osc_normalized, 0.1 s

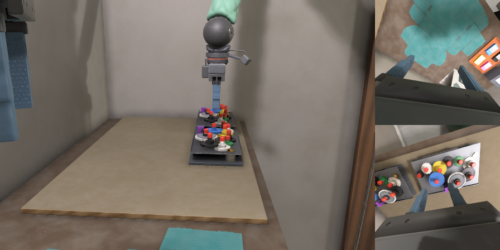R 269 -604 956, 1 0 -100, 43 90 0, 52. L 740 -14 1094, 0 0 -100, 0 100 0, 110. Base. Camera 693 297 1153, -33 -91 -26, -94 34 0

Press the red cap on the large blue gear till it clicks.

[-0.017, 0.046, 0.065, -0.002, 0.000, 0.072, -0.48, -0.002, 0.006, 0.002, 0.000, 0.000, 0.000, -1.00, 0.000, 0.000, 0.000]
